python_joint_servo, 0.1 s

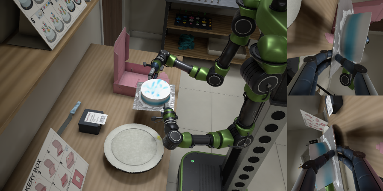R joints 14 3 98 101 -87 101, 532 -99 196, 23 85 -47, -13 -46 -88, 0, tips 0 -8 144, 12 7 146, -12 6 146. L joints 19 -10 113 103 -94 104, 424 98 197, 18 -86 -47, 10 -46 88, 0, tips 0 7 145, 12 -8 146, -12 -7 146. Torso joints 638. Base. Camera 456 1123 1221, 6 -74 -68, -99 -13 5
right.servo_j([0.253, 0.058, 1.718, 1.771, -1.519, 1.771])
right.gripper.move(0.000)
right.move_thumb(0.000, -0.008, 0.144)
right.move_index(0.012, 0.007, 0.146)
right.move_middle(-0.012, 0.006, 0.146)
left.servo_j([0.335, -0.181, 1.967, 1.804, -1.649, 1.808])
left.gripper.move(0.000)
left.move_thumb(0.000, 0.007, 0.145)
left.move_index(0.012, -0.008, 0.146)
left.move_middle(-0.012, -0.007, 0.146)
torso.move(0.638)
base.move(0.000, 0.000, 0.000)

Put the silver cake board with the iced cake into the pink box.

right.servo_j([0.253, 0.059, 1.718, 1.769, -1.519, 1.773])
right.move_thumb(0.000, 0.005, 0.139)
right.move_index(0.012, -0.014, 0.135)
right.move_middle(-0.012, -0.014, 0.135)
left.servo_j([0.334, -0.180, 1.969, 1.800, -1.649, 1.810])
left.move_thumb(0.000, -0.007, 0.138)
left.move_index(0.012, 0.015, 0.132)
left.move_middle(-0.012, 0.016, 0.133)
base.move(0.000, -0.002, -0.002)
